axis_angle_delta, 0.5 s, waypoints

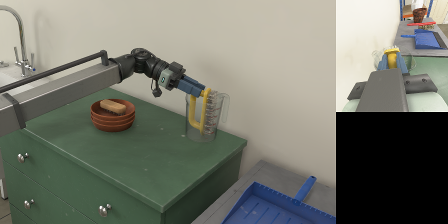R 1100 507 159, 83 -48 -28, -50 -86 0, 26. Camera 847 -559 591, 13 89 -43, 99 -12 6

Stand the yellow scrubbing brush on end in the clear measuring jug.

rotation: -0.50 -0.86 -0.06 0.1; gripper: 3.9
